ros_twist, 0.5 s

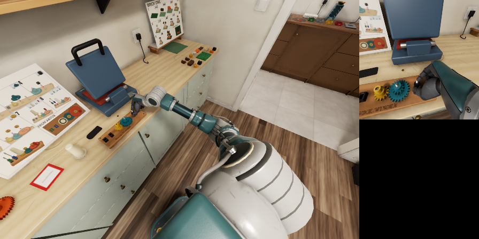R 614 -160 43, 14 54 -83, 97 -24 0, 7, tips 16 31 125, 16 61 125, 6 45 66, -10 42 58, -21 41 53. Base. Camera 109 -53 574, 45 -40 -80, -66 -75 0

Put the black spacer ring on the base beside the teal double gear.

twist: {linear: {x: 0.001, y: -0.001, z: -0.019}, angular: {x: 0.00, y: 0.00, z: 0.00}}
gripper: {position: 0.000}
thumb: {thumb_x: 0.000, thumb_y: 0.000, thumb_z: 0.000}
index: {index_x: 0.000, index_y: 0.000, index_z: 0.000}
middle: {middle_x: 0.000, middle_y: 0.000, middle_z: 0.000}
ring: {ring_x: 0.000, ring_y: 0.000, ring_z: 0.000}
little: {little_x: 0.000, little_y: 0.000, little_z: 0.000}
cmd_vel: {linear: {x: 0.000, y: 0.000}, angular: {z: 0.000}}
